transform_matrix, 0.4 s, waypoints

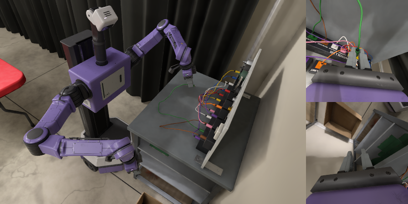R 543 -296 832, 20 21 -96, -72 70 0, 27. L 514 254 971, 35 18 -92, -48 88 -2, 12. Base. Camera 762 -605 1674, -35 60 -72, 82 57 8
right matrix: -0.666 -0.717 0.204 0.543 -0.685 0.697 0.211 -0.296 -0.294 0.001 -0.956 0.832; gripper: 0.027
left matrix: -0.805 -0.477 0.352 0.514 -0.444 0.879 0.175 0.254 -0.393 -0.015 -0.919 0.971; gripper: 0.012
base: 0.000 0.000 0.000

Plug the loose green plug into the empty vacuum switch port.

right matrix: -0.666 -0.717 0.206 0.543 -0.685 0.697 0.211 -0.296 -0.295 0.000 -0.956 0.832
left matrix: -0.901 -0.062 0.429 0.626 -0.055 0.998 0.029 0.265 -0.430 0.003 -0.903 1.002; gripper: 0.000
